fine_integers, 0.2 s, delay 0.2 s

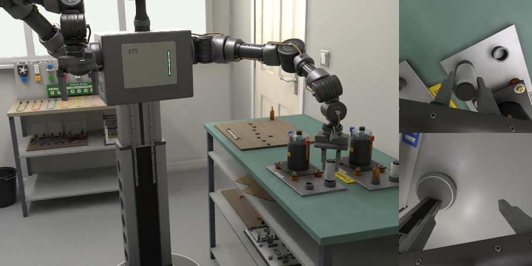R 389 -301 392, 0 0 -100, 50 -87 0, 110. L 599 509 83, 0 0 -100, -71 -70 0, 34. Base. Camera 1866 -472 666, -90 35 -28, 37 93 -3
38918,-30107,39191,30344,8084,17,11000,59933,50860,8343,-28969,12129,57,3429,0,0,0

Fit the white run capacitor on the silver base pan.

38916,-30116,39190,30345,8084,22,11000,59483,51333,7683,-29023,12003,59,2892,13,0,-2
